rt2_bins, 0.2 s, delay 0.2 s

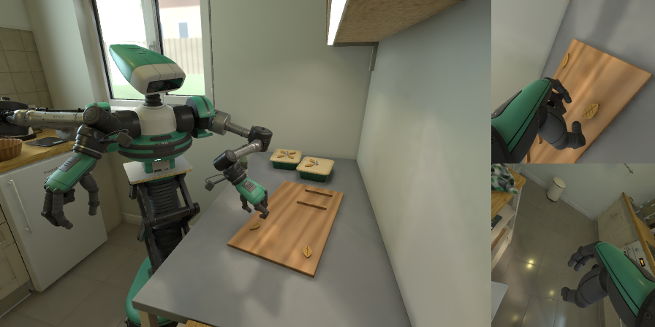R 543 -304 229, 1 0 -100, 45 -89 0, 40, tips 15 20 124, 24 74 125, 6 74 125, -10 40 66, -22 39 59. L 539 185 56, -9 28 -95, -96 -27 1, 23, tips 17 -21 107, 17 -73 108, 6 -43 74, -10 -40 66, -21 -39 60. Base. Camera 1144 -248 540, -78 50 -36, 54 84 0

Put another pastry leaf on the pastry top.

0 128 128 128 128 128 128 150 128 128 128 128 128 128 128 128 128 128 128 128 128 128 128 128 127 120 128 128 128 194 128 128 128 128 128 128 128 128 128 128 128 128 128 128 128 128 128 128
